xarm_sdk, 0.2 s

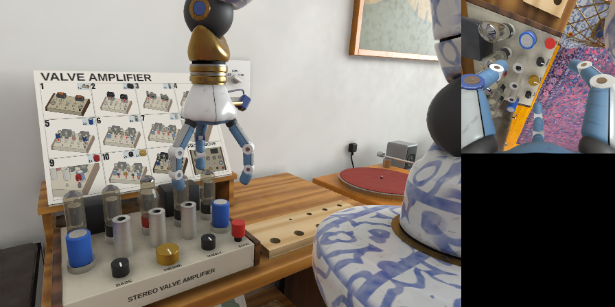R 347 253 994, 1 1 -100, -98 20 -1, 108, tips 0 -62 147, 54 31 147, -53 31 147. Base. Camera -84 456 1151, 84 -48 -25, -49 -87 1
arm.set_servo_cartesian([347.2, 253.0, 994.4, -179.6, 0.6, -101.4])
arm.set_gripper_position(647)
arm.move_thumb(0.0, -62.3, 147.2)
arm.move_index(53.8, 31.2, 147.2)
arm.move_middle(-53.3, 30.9, 147.0)
base.move(0.0, 0.0, 0.0)

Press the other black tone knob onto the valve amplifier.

arm.set_servo_cartesian([350.2, 198.3, 999.7, -179.5, -0.1, -110.4])
arm.set_gripper_position(654)
arm.move_thumb(0.0, -62.8, 147.1)
arm.move_index(53.5, 30.8, 146.9)
arm.move_middle(-54.1, 31.3, 146.9)
base.move(0.1, 0.1, 0.0)
